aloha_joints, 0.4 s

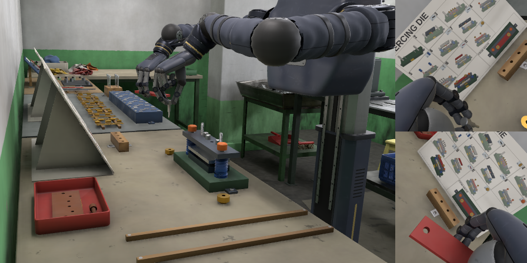R joints 106 105 -109 129 80 -52 8, 391 -387 151, 0 0 -100, 95 32 0, 30, tips 17 23 124, 25 68 125, 7 68 126, -10 43 56, -22 42 51. L joints 83 12 -85 112 49 -86 76, 457 -89 176, 2 0 -100, -92 39 -1, 5, tips 15 -35 124, 24 -55 125, 7 -55 125, -10 -43 56, -22 -42 51. Torso joints 726. Base. Camera 917 945 352, -46 -86 -23, -89 46 3
[1.456, 0.208, -1.487, 1.954, 0.847, -1.509, 1.318, 0.05, 0.015, -0.035, 0.124, 0.024, -0.055, 0.125, 0.007, -0.055, 0.125, -0.010, -0.043, 0.056, -0.022, -0.042, 0.051, 1.844, 1.830, -1.908, 2.255, 1.393, -0.915, 0.135, 0.31, 0.017, 0.023, 0.124, 0.025, 0.068, 0.125, 0.007, 0.068, 0.126, -0.010, 0.043, 0.056, -0.022, 0.042, 0.051, 0.726, 0.000, 0.000, 0.000]

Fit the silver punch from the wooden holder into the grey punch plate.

[1.472, 0.410, -1.435, 2.238, 0.908, -1.694, 1.510, 0.00, 0.016, -0.049, 0.119, 0.022, -0.047, 0.122, 0.006, -0.048, 0.122, -0.010, -0.043, 0.056, -0.021, -0.041, 0.052, 1.847, 1.831, -1.902, 2.258, 1.396, -0.923, 0.136, 0.16, 0.021, 0.057, 0.112, 0.021, 0.052, 0.120, 0.006, 0.052, 0.119, -0.010, 0.043, 0.056, -0.022, 0.042, 0.051, 0.725, 0.000, 0.000, 0.000]
